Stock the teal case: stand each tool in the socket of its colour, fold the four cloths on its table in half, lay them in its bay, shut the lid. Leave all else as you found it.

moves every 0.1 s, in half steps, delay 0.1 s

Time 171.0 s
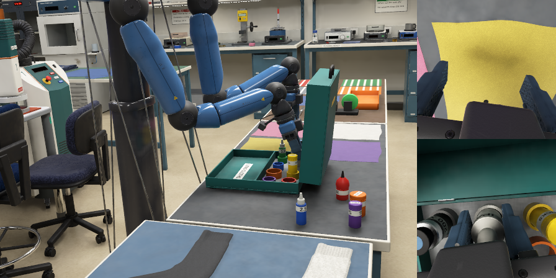C516 R567634636533594491476500403039e472587617 L572626717501600500453500412094e498593703

R498512499
R500512500
R500512500
hold
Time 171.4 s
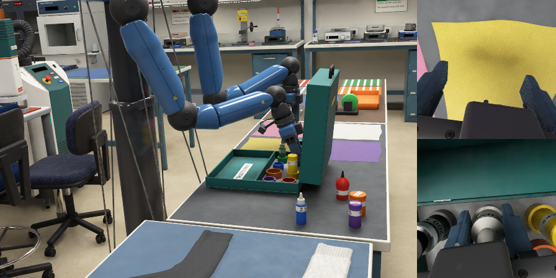C516 R567637636533594491476500403039e471587617 L572626717501600500453500412094e498593703

R499502502
hold
hold
R500500500500500500513
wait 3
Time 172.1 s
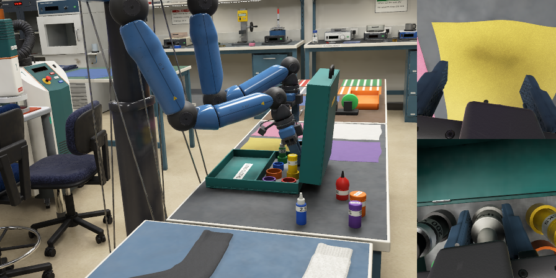C516 R567637636533594491476500403039e471587617 L572626717501600500453500412094e498593703

hold
hold
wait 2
R493490500
R486478502
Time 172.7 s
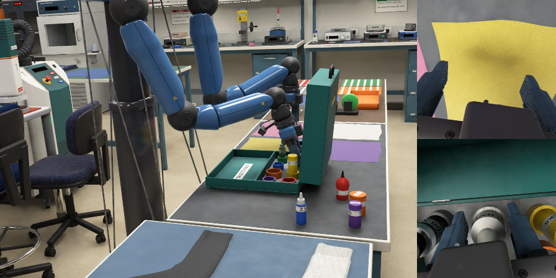C516 R567637636533594491476500403052e471587617 L572626717501600500453500412094e498593703

R479466505
R471456507
R462446505
R458440497
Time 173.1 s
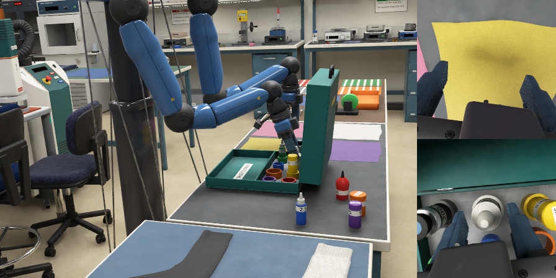C516 R562629637533594492476500403052e467588617 L572626717501600500453500412094e498593703

R456454465502502501500
R456474430502506501500
R460490411500508500500
R465496404499508502500
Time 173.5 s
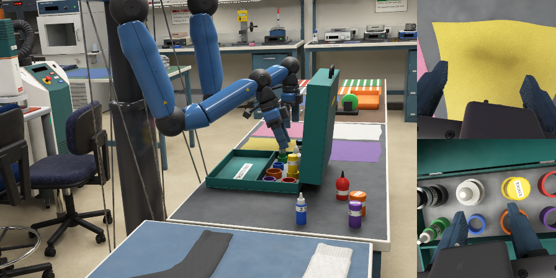C516 R552620627533594492474501404052e458591612 L572626717501600500453500412094e498593703

R466498403499506502500
R465500404500506500500
R466500405500508500500
R469498405497508500500
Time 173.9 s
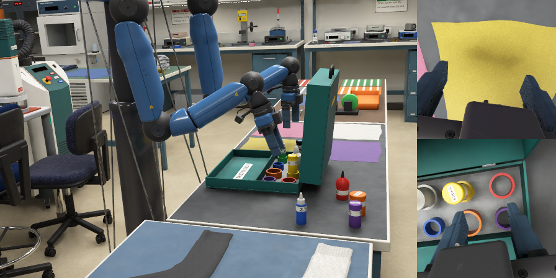C516 R544620606533594490469501405052e449593608 L572626717501600500453500412094e498593703

R476498402497508500500
R485500399500508500500
R495500399500508500500
R505500399499510502500
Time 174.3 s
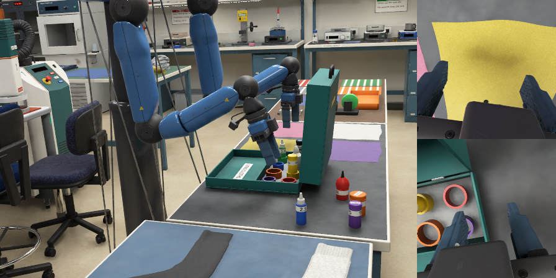C516 R539620584532594488463501407052e448593606 L572626717501600500453500412094e498593703

R517500399497510500500
R525500402498508499500
R528500405500508500500
R529504406499508502500
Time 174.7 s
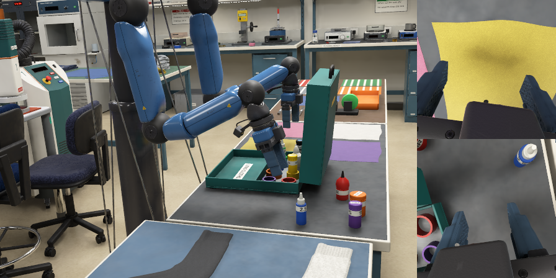C516 R543620562531594486457501410052e457591599 L572626717501600500453500412094e498593703

R532518413498508499500
R533536425498508499500
R527554451
R522564476
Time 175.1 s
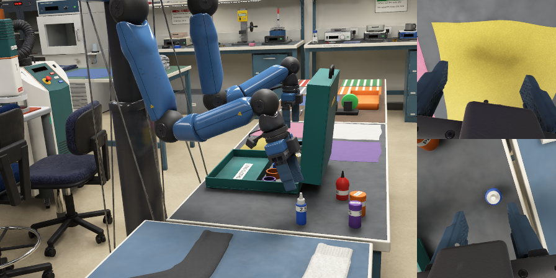C516 R549626544530594484452501412052e465588592 L572626717501600500453500412094e498593703

R516560492
R512548496
R508534499
R506524499
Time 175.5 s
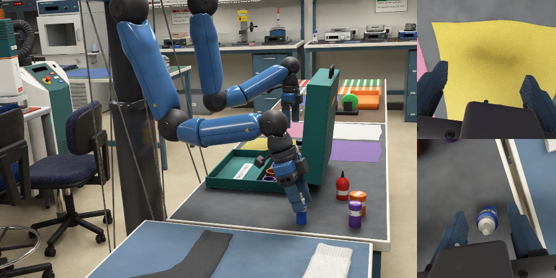C516 R553638541530594484452500412052e467587592 L572626717501600500453500412094e498593703

R503512500
hold
hold
R497500500500500500494
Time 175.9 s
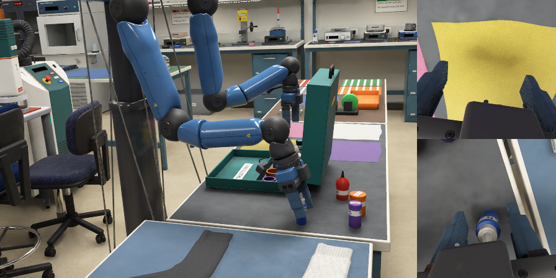C516 R553640541530594484452500412052e467587591 L572626717501600500453500412094e498593703

hold
R500500500
hold
R500498500500500500494
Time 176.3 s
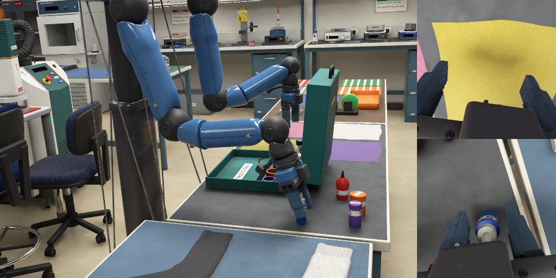C516 R553640541530594484452500412046e467587591 L572626717501600500453500412094e498593703

hold
R500500500500500500494
hold
R500500500500500500494
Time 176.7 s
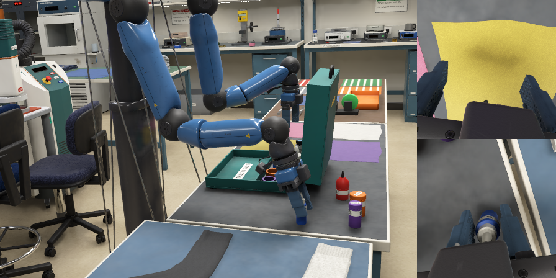C516 R553640541530594484452500412035e467587591 L572626717501600500453500412094e498593703

hold
R499498502500500500494
hold
R500500500500500500494
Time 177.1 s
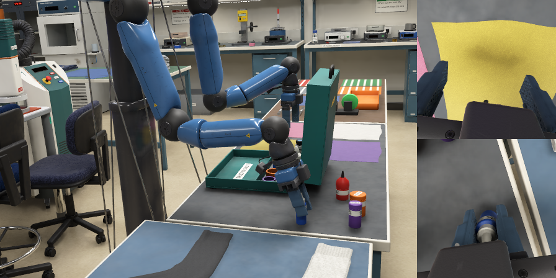C516 R553640541530594484452500412026e467587592 L572626717501600500453500412094e498593703

hold
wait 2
R499486502
R497472505
R492460511
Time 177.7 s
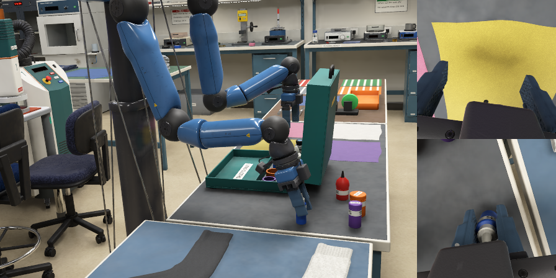C516 R553638541530594484452500412026e467588592 L572626717501600500453500412094e498593703

R486452520
R476456542500496500500
R467466565500494500500
R460478582500492500500
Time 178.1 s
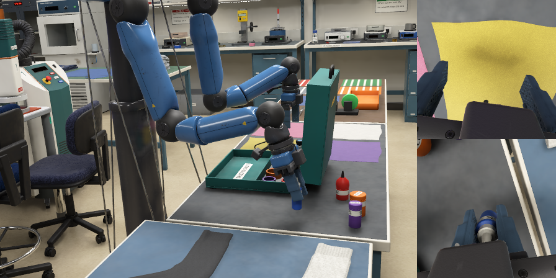C516 R549629548530594484454500411026e461590596 L572626717501600500453500412094e498593703

R457484589500490500500
R457488592502490501500
R459490593502490501500
R465490595500488500500
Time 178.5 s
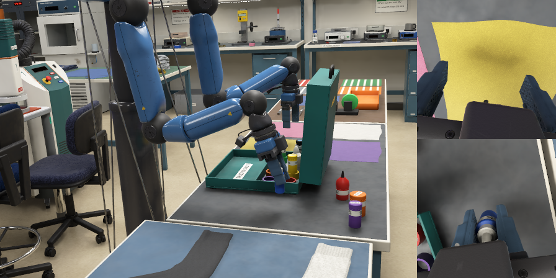C516 R540625568531594486460500408026e448593604 L572626717501600500453500412094e498593703

R473492598500488500500
R482494602502488501500
R494496603502486501500
R506498602501486498500
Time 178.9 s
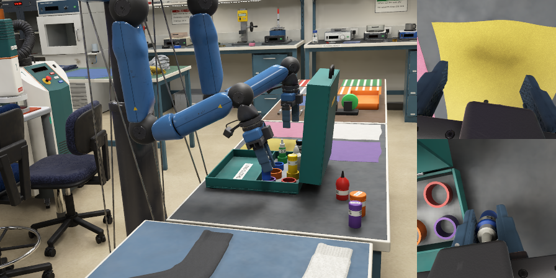C516 R535624590532594489468499405026e441593607 L572626717501600500453500412094e498593703

R516500602501486498500
R525502603502486501500
R532504601502486501500
R538504600503486500500
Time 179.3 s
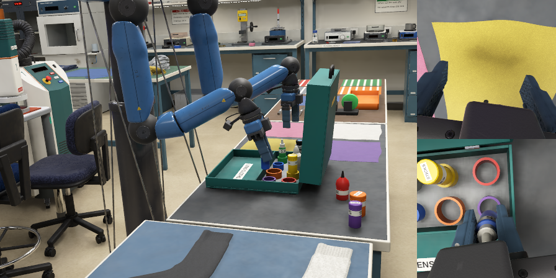C516 R539624612533594492478499402026e445593608 L572626717501600500453500412094e498593703

R537504597503486500500
R533504592500486500500
R530504582500488500500
R528514561501492498500
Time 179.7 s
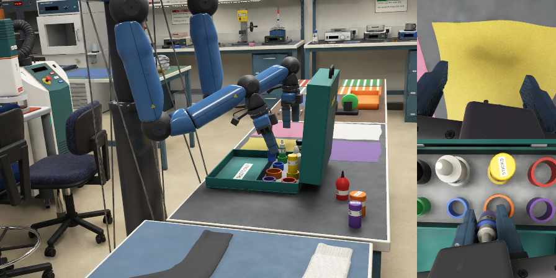C516 R547625633534594495488499401026e455592613 L572626717501600500453500412094e498593703

R525522542503496500500
R517522524
R511516512500498500500
R507508505
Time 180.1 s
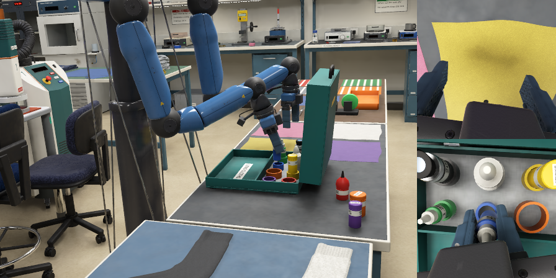C516 R551629641534594497491500400026e459591615 L572626717501600500453500412094e498593703

hold
R500500500
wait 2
R498500499
R498502499
